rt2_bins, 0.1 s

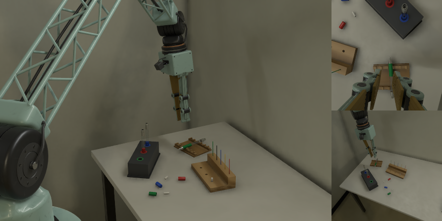R 655 -705 150, -15 -4 -99, 99 3 -15, 26. Base. Camera -929 69 895, 84 -38 -38, -42 -91 -3

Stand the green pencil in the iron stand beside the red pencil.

0 128 120 120 140 126 133 217 128 128 128
